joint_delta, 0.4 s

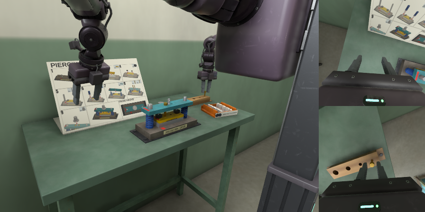R joints 99 59 -128 79 -60 10 -47, 494 -435 70, 0 0 -100, -37 -93 0, 28. L joints 115 84 -121 125 -68 -15 -48, 438 344 184, 34 2 -94, 7 -100 0, 60. Torso joints 826. Base. Camera -177 614 391, 67 -66 -34, -69 -72 4

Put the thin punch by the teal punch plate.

R497498500498501501500472 B500500500
